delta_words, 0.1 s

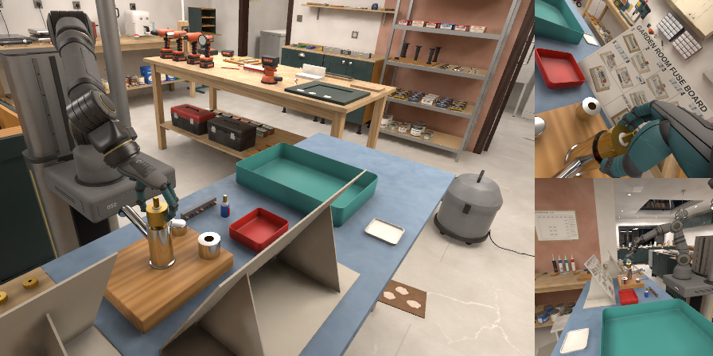R -197 389 560, 0 100 0, 94 0 -33, 47, tips 13 9 105, 20 69 106, 5 69 106. Base. Camera 560, 3 47 88, 100 -6 0

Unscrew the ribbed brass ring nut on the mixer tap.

R right 1 up 1 cw 27 close 1t500500500i500500500m500501500
